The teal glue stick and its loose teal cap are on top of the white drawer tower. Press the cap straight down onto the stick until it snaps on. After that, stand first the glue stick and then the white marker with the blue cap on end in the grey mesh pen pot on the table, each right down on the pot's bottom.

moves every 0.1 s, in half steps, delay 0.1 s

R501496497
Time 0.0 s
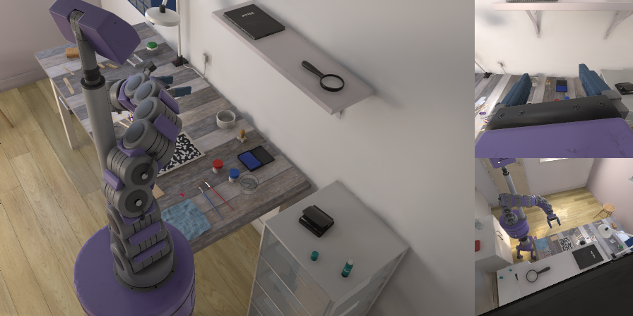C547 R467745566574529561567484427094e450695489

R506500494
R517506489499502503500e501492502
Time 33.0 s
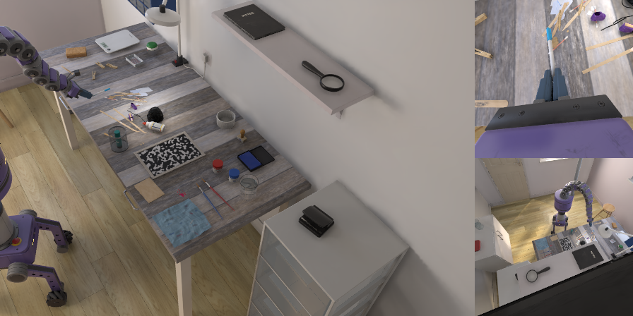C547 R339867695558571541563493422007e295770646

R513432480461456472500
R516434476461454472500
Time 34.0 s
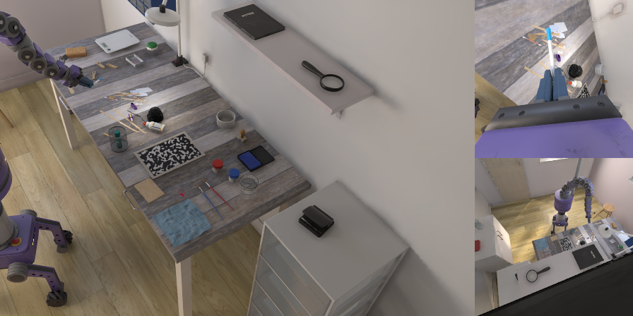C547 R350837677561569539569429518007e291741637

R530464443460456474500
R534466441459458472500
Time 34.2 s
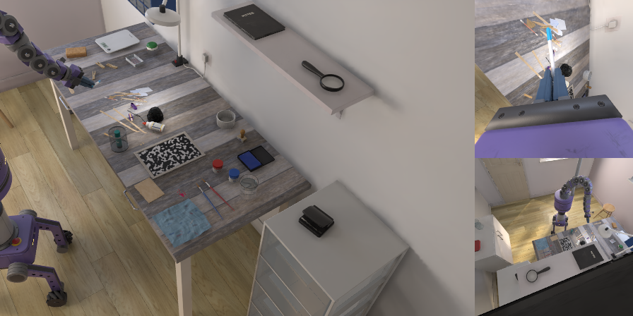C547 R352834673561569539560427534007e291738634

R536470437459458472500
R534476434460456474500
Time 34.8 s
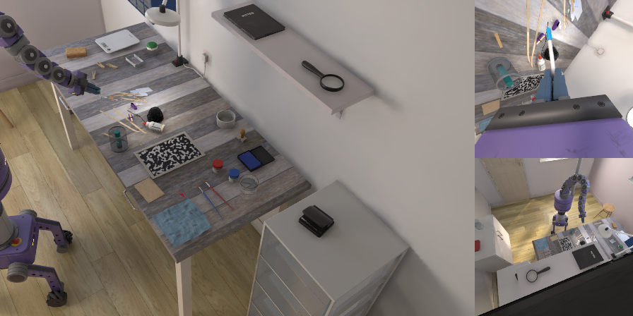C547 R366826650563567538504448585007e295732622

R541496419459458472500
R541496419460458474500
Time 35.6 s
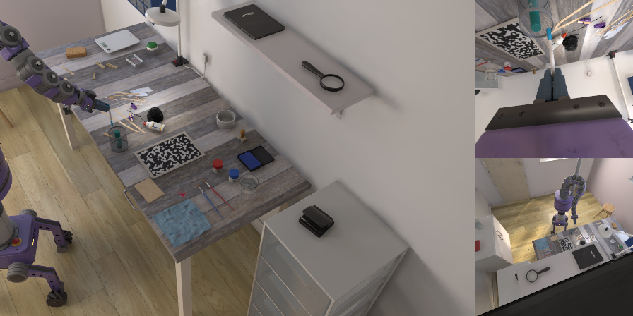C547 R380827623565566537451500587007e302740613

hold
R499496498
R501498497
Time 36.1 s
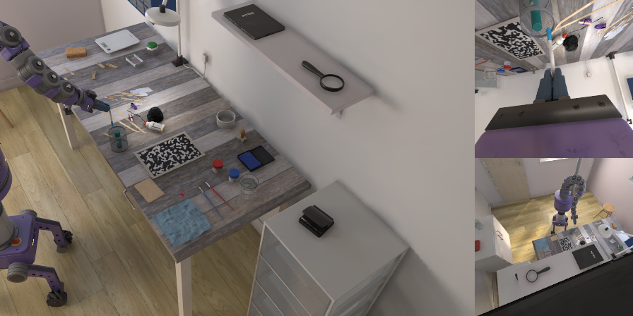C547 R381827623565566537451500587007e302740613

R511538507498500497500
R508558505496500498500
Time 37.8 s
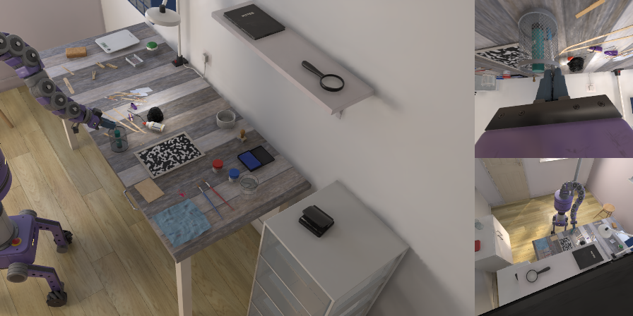C547 R383855626569565532451510587010e309765619

hold
hold
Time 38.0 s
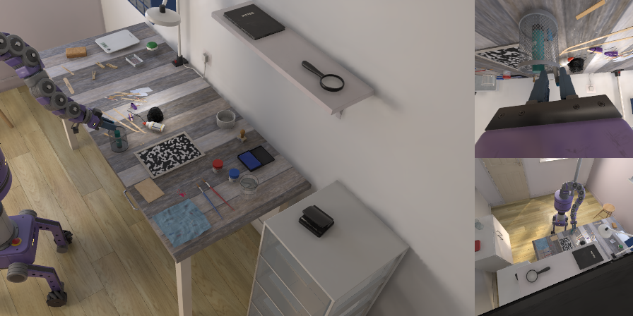C547 R383856626569565531451510587028e309765619

R498494497500500500503
R495484496
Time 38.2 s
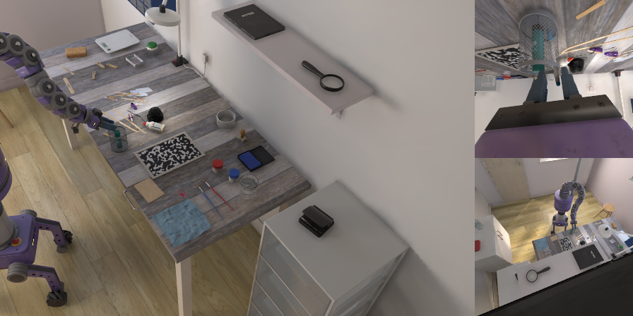C547 R383856626569565531451510587030e309765619

R491470494501500502514
R486446492500500504500
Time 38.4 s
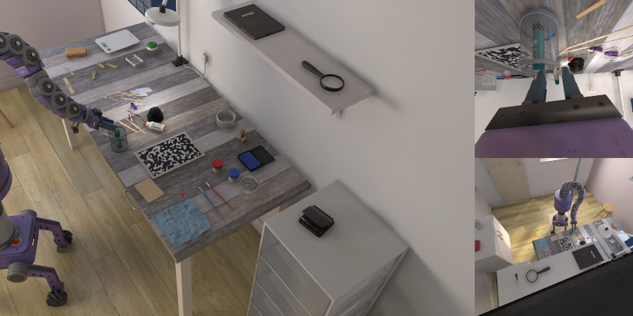C547 R382855626569565531451510587033e308764619

R482424490501500509522
R477414491504500514500
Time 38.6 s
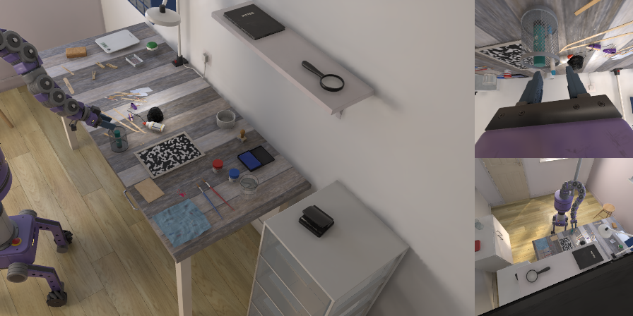C547 R381850625568567531451509587047e308758619

R477418491506502520514
R483436492503502517500
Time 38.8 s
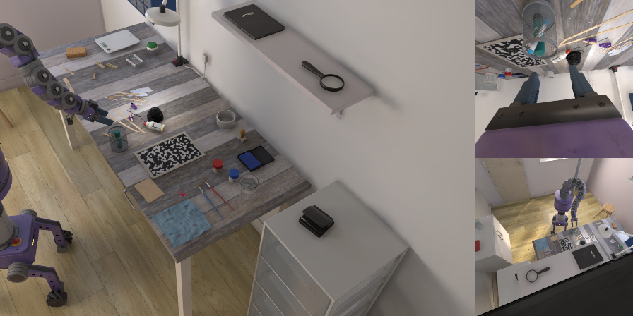C547 R379841624565569532450506587064e309747615

R491458494502500511500
R495480496
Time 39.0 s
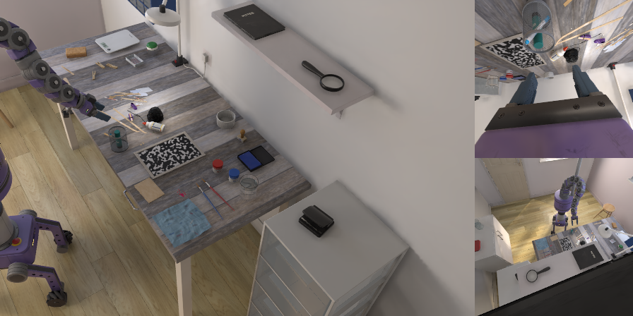C547 R377834623560573533451501587070e311735609

R498492497
hold
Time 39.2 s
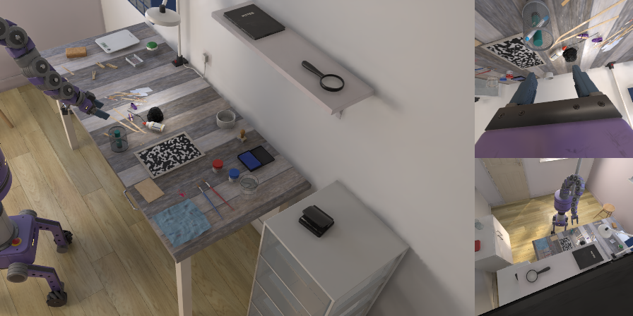C547 R377831623558574533451500587070e312732606

hold
hold
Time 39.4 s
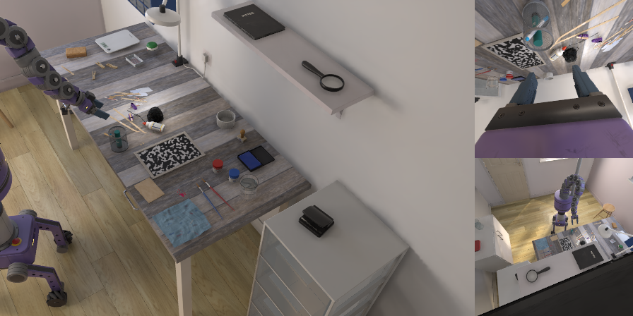C547 R376831623558574533451500587070e312732606

hold
hold
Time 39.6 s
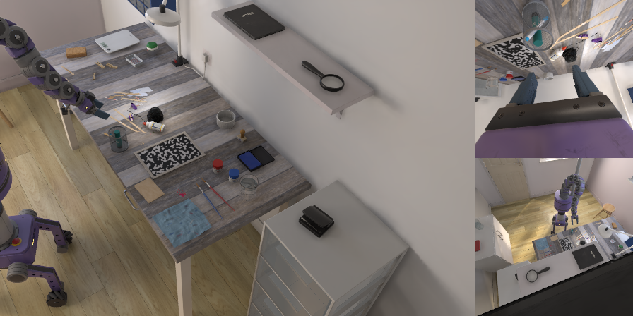C547 R377831623558574533451500587070e312732606

hold
hold
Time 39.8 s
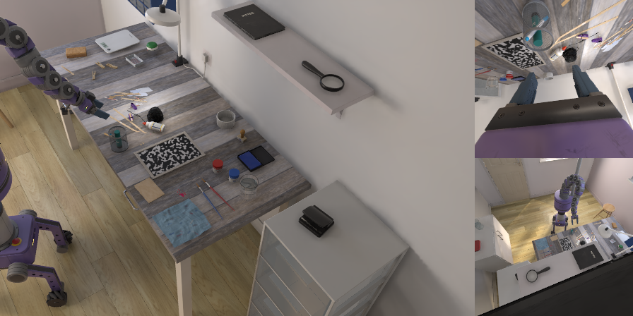C547 R377831623558574533451500587070e312732606

hold
hold
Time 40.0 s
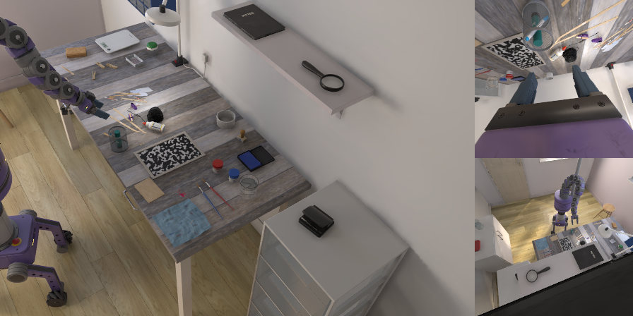C547 R377831623558574533451500587070e312732606

done
